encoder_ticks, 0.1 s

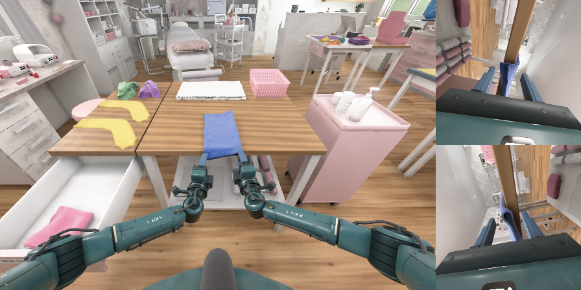R joints 40 27 -78 84 -53 -53 17, 602 -87 799, 99 13 -3, -3 -2 -100, 55. L joints 36 20 -74 81 -57 -52 16, 593 50 787, 99 -14 -4, 5 2 100, 55. Torso joints 343. Base. Head 0 40. Camera 114 0 1280, 77 0 -64, 0 -100 0
2502,2350,1161,3006,1443,1447,2242,55,2453,2280,1208,2970,1405,1459,2235,55,343,0,0,2048,2049,2504

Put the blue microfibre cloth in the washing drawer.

2516,2332,1167,2965,1445,1471,2252,55,2474,2253,1215,2915,1405,1486,2249,55,343,0,0,2048,2049,2504
